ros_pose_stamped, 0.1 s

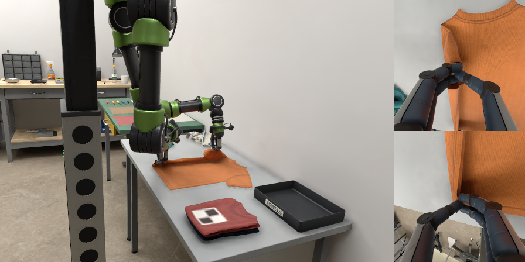R 238 184 845, 0 34 -94, 7 -94 -34, 0, tips 0 -2 140, 12 7 145, -12 6 144. L 530 158 882, 10 21 -97, -14 -96 -23, 0, tips 0 0 140, 12 -3 143, -12 -3 144. Base. Camera -172 -1111 1372, 41 87 -27, 91 -41 5
right_pose: {position: {x: 0.2382, y: 0.1837, z: 0.8448}, orientation: {x: -0.985, y: -0.033, z: -0.007, w: 0.172}}
right_gripper: {position: 0.0000}
right_thumb: {thumb_x: 0.0000, thumb_y: -0.0025, thumb_z: 0.1405}
right_index: {index_x: 0.0115, index_y: 0.0072, index_z: 0.1447}
right_middle: {middle_x: -0.0115, middle_y: 0.0064, middle_z: 0.1443}
left_pose: {position: {x: 0.5300, y: 0.1581, z: 0.8820}, orientation: {x: -0.990, y: 0.076, z: -0.043, w: 0.111}}
left_gripper: {position: 0.0000}
left_thumb: {thumb_x: 0.0000, thumb_y: -0.0003, thumb_z: 0.1399}
left_index: {index_x: 0.0115, index_y: -0.0026, index_z: 0.1434}
left_middle: {middle_x: -0.0115, middle_y: -0.0034, middle_z: 0.1438}
base: {forward: 0.0000, left: 0.0000, turn_left: 0.000}

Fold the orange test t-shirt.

right_pose: {position: {x: 0.2382, y: 0.1767, z: 0.8405}, orientation: {x: -0.982, y: -0.028, z: -0.007, w: 0.187}}
right_thumb: {thumb_x: 0.0000, thumb_y: 0.0136, thumb_z: 0.1306}
right_index: {index_x: 0.0115, index_y: -0.0091, index_z: 0.1363}
right_middle: {middle_x: -0.0115, middle_y: -0.0095, middle_z: 0.1362}
left_pose: {position: {x: 0.5300, y: 0.1381, z: 0.8664}, orientation: {x: -0.988, y: 0.067, z: -0.039, w: 0.136}}
left_thumb: {thumb_x: 0.0000, thumb_y: -0.0149, thumb_z: 0.1310}
left_index: {index_x: 0.0115, index_y: 0.0113, index_z: 0.1358}
left_middle: {middle_x: -0.0115, middle_y: 0.0114, middle_z: 0.1358}
base: {forward: -0.0001, left: 0.0001, turn_left: 0.000}
